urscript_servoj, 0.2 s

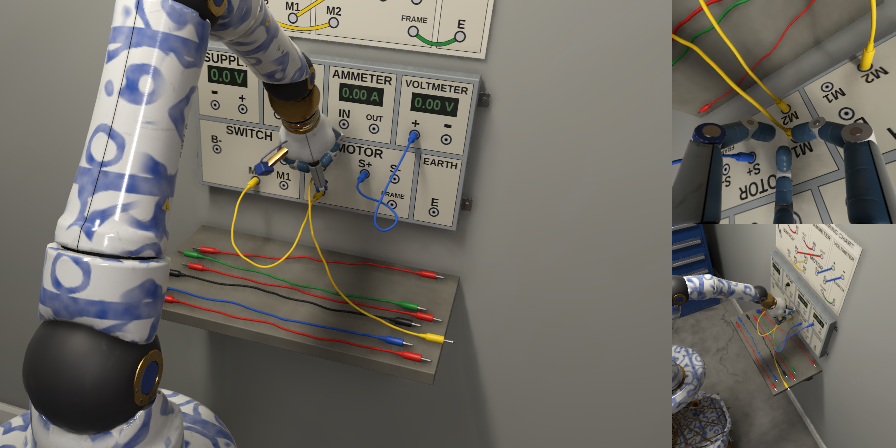R joints -2 25 -2 98 1 21 -30, 675 7 1016, 58 0 -81, 70 50 51, 20, tips 0 -19 133, 16 8 132, -15 9 132. Torso joints 520. Base. Camera -290 -312 1456, 85 25 -47, 30 -95 5
servoj([-0.0402, 0.4446, -0.0327, 1.7099, 0.0157, 0.3633, -0.5202])
rq_move(219)
set_thumb([0.000, -0.019, 0.133])
set_index([0.016, 0.008, 0.132])
set_middle([-0.015, 0.009, 0.132])
set_torso([0.520])
set_base([0.000, 0.000, 0.0000])

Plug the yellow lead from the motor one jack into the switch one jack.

servoj([-0.0380, 0.3500, -0.0305, 1.8196, 0.0147, 0.3625, -0.5214])
rq_move(214)
set_thumb([0.000, -0.020, 0.132])
set_index([0.018, 0.010, 0.132])
set_middle([-0.016, 0.009, 0.132])
set_base([0.000, 0.000, 0.0001])
